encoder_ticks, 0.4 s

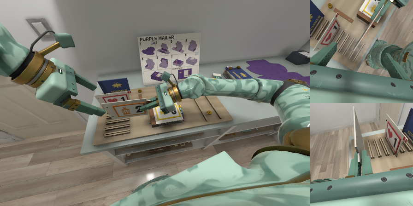R joints 63 63 -71 130 -93 32 -39, 405 -73 167, 20 89 -42, 98 -20 4, 4. L joints 121 44 -96 121 130 -73 16, 416 68 266, 8 -46 -88, -99 -17 0, 110. Torso joints 296. Base. Head -21 51. Camera 154 -27 505, 58 -22 -78, -36 -93 0
2762,2762,1245,3531,987,2412,1601,4,3421,2549,956,3429,3530,1217,2232,110,296,0,0,2048,1809,2631

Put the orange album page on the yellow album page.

2666,2941,1355,3499,1353,2526,1236,0,3421,2549,956,3428,3530,1216,2231,110,296,0,0,2048,1810,2631
